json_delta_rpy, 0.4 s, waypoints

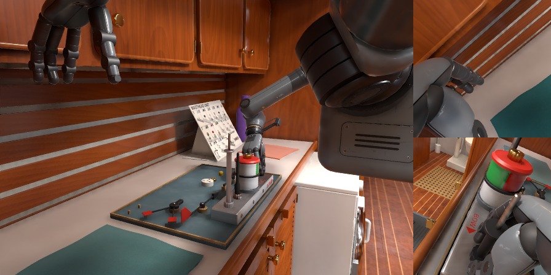R 390 -350 67, -30 5 -95, 3 100 4, 23, tips 16 27 124, 25 67 124, 6 67 124, -13 41 59. L 426 335 398, 1 0 -100, -100 0 -1, 96, tips 17 13 122, 29 -106 123, 6 -107 125, -18 -107 121. Base. Camera 48 630 390, 49 -85 -20, -87 -50 -1

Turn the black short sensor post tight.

{"right": {"position": {"x": 1.9, "y": 2.0, "z": -0.5}, "rotation": {"roll": 0.0, "pitch": 0.8, "yaw": 55.2}, "grip": 0.26, "thumb": {"thumb_x": -0.2, "thumb_y": -1.5, "thumb_z": 0.0}, "index": {"index_x": 0.0, "index_y": -0.5, "index_z": 0.0}, "middle": {"middle_x": 0.0, "middle_y": 0.1, "middle_z": -1.0}, "ring": {"ring_x": -0.1, "ring_y": -0.1, "ring_z": 0.0}}, "left": {"position": {"x": 2.1, "y": 0.1, "z": -0.9}, "rotation": {"roll": 0.0, "pitch": 0.1, "yaw": 0.0}}}
